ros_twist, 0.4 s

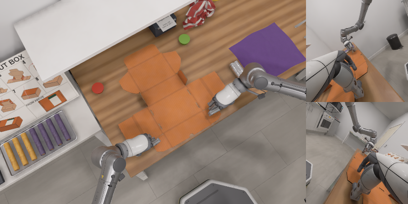R 523 -187 12, -1 33 -94, -3 94 33, 22, tips 15 24 122, 17 78 123, 7 47 80, -11 44 71. L 540 136 25, -3 -34 -94, 6 94 -34, 22, tips 15 -24 122, 17 -77 124, 7 -47 80, -11 -43 71. Base. Camera 362 193 1136, 29 -14 -95, -53 -85 -3

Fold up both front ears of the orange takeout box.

right_twist: {linear: {x: -0.003, y: 0.071, z: 0.000}, angular: {x: 0.00, y: 0.00, z: 0.00}}
right_gripper: {position: 0.022}
right_thumb: {thumb_x: 0.000, thumb_y: 0.000, thumb_z: 0.000}
right_index: {index_x: 0.000, index_y: 0.000, index_z: 0.000}
right_middle: {middle_x: 0.000, middle_y: 0.000, middle_z: 0.000}
right_ring: {ring_x: 0.000, ring_y: 0.000, ring_z: 0.000}
left_twist: {linear: {x: 0.028, y: 0.016, z: 0.000}, angular: {x: 0.00, y: 0.00, z: -0.06}}
left_gripper: {position: 0.022}
left_thumb: {thumb_x: 0.000, thumb_y: 0.000, thumb_z: 0.000}
left_index: {index_x: 0.000, index_y: 0.000, index_z: 0.000}
left_middle: {middle_x: 0.000, middle_y: 0.000, middle_z: 0.000}
left_ring: {ring_x: 0.000, ring_y: 0.000, ring_z: 0.000}
cmd_vel: {linear: {x: 0.000, y: 0.000}, angular: {z: 0.000}}
